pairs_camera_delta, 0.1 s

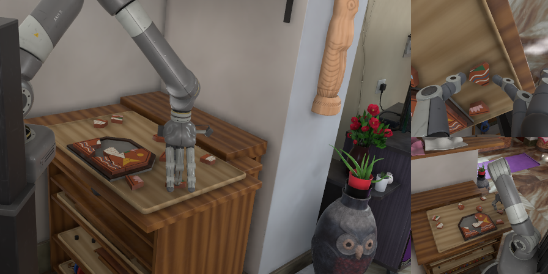R -91 111 1419, -10 93 35, 16 36 -92, 58, tips 0 -42 176, 30 125 157, 0 39 178, -30 125 157. Base. Camera 706, 10 -92 -38

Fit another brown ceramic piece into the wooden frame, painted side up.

position x=-1 y=+9 z=+4 grip=-10 thumb thumb_x=+0 thumb_y=+6 thumb_z=+0 index index_x=+0 index_y=+0 index_z=+0 middle middle_x=+0 middle_y=-6 middle_z=+0 ring ring_x=+0 ring_y=+0 ring_z=+0 | base forward=+0 left=+0 turn_left=+0.0
